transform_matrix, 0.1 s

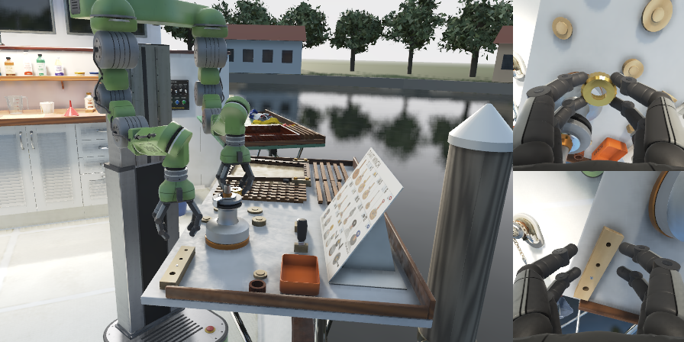R 463 -271 85, 0 0 -100, 49 87 0, 53, tips 18 -34 147, 18 34 147, -18 34 146, -18 -34 147. L 421 -8 129, 1 0 -100, 46 89 0, 28, tips 19 22 146, 18 -21 146, -18 -22 146, -18 23 146. Base. Camera 1275 -889 549, -63 73 -28, 75 66 2
right matrix: -0.872 0.490 0.002 0.463 0.490 0.872 0.004 -0.271 0.001 0.004 -1.000 0.085; gripper: 0.053; thumb: 0.018 -0.034 0.147; index: 0.018 0.034 0.147; middle: -0.018 0.034 0.146; ring: -0.018 -0.034 0.147
left matrix: -0.889 0.458 0.008 0.421 0.458 0.889 -0.003 -0.008 -0.008 0.001 -1.000 0.129; gripper: 0.028; thumb: 0.019 0.022 0.146; index: 0.018 -0.021 0.146; middle: -0.018 -0.022 0.146; ring: -0.018 0.023 0.146
base: 0.000 0.000 0.000

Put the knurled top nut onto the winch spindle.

right matrix: -0.872 0.490 0.003 0.462 0.490 0.872 0.003 -0.271 -0.001 0.004 -1.000 0.085; ring: -0.018 -0.035 0.146
left matrix: -0.991 0.135 -0.002 0.424 0.135 0.991 0.003 -0.012 0.002 0.003 -1.000 0.171; gripper: 0.013; thumb: 0.019 0.012 0.142; index: 0.018 -0.006 0.140; middle: -0.018 -0.005 0.139; ring: -0.018 0.005 0.140
